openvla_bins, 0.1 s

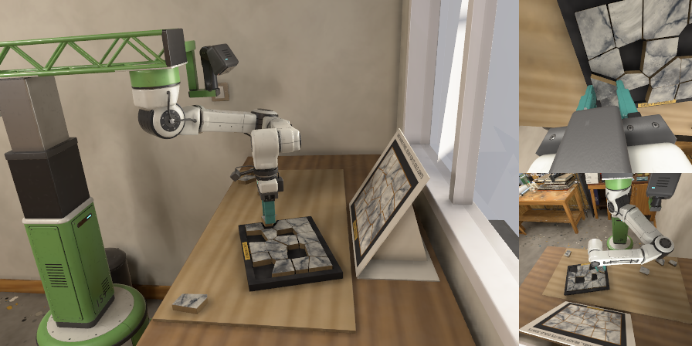R 28 126 1193, 7 93 35, 13 34 -93, 40. Base. Camera 605, -7 -93 -35

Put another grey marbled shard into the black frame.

128 131 129 128 128 128 81 128 128 128
